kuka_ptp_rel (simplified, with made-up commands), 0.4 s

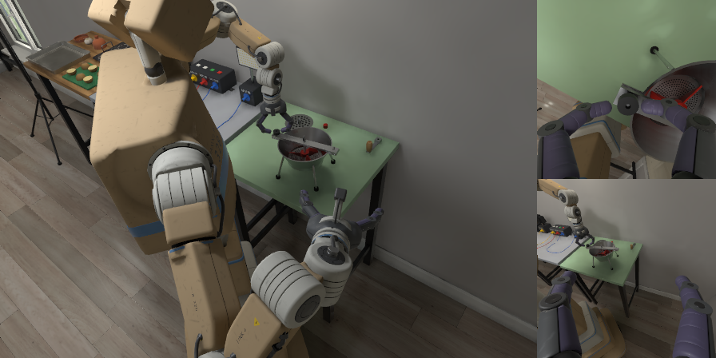R joints -4 57 54 133 -84 34 173, 301 -301 465, 44 80 -41, 84 -53 -12, 126, tips 0 -74 146, 0 74 147. L joints 86 54 -114 109 -64 -11 -53, 323 356 150, 1 0 -100, 96 -28 1, 34, tips 0 25 130, 0 -25 131. Torso joints 695. Base. Camera 97 -765 1046, 11 70 -70, 96 -25 -10

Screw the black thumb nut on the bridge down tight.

R: PTP_REL {A1 -0.12, A2 -0.16, A3 -0.01, A4 0.01, A5 -0.06, A6 -0.10, A7 -0.21}
L: PTP_REL {A1 -3.19, A2 0.38, A3 4.59, A4 -0.47, A5 -2.44, A6 -0.85, A7 45.49}
L: GRIP(33.4)
SET_torso({t1 1.1})
